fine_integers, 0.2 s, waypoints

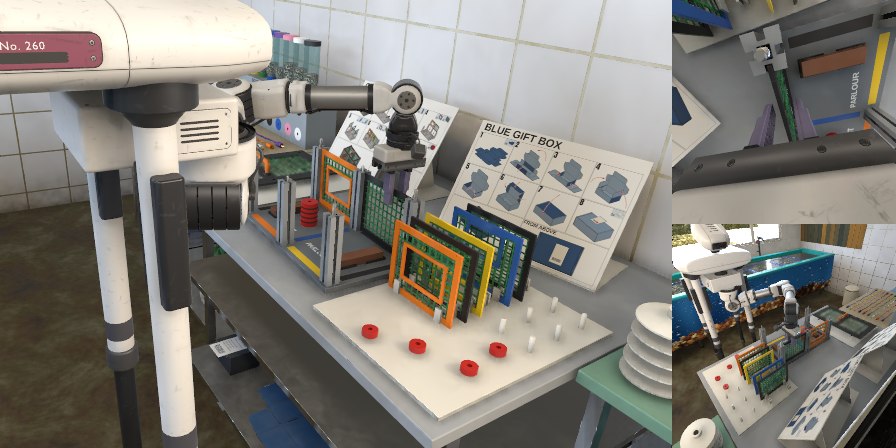R 709 108 943, 0 0 -100, -100 4 0, 26. Base. Camera -85 -803 1405, 53 75 -41, 83 -55 6
70932,10826,94331,21705,-22703,-56,2606,0,0,0

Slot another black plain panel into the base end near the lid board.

71215,10202,97787,21735,-22630,-76,2606,22,-15,-1
